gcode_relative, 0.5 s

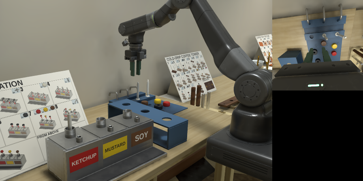R 695 -60 178, 0 1 -100, -3 -100 -1, 30. Base. Camera -300 997 503, 66 -70 -28, -73 -69 1

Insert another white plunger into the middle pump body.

G91 G1 X18.8 Y-39.2 Z-30.0
